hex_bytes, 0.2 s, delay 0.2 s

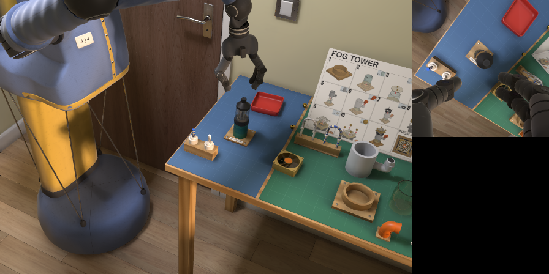R 146 813 1215, 12 99 0, 98 -12 19, 62, tips 0 -45 176, 15 40 178, -15 40 178. Base. Camera 1059, 3 65 76, 100 -4 0

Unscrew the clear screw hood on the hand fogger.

84E85482186C7DF98F97D800800800800800800800800800800800800
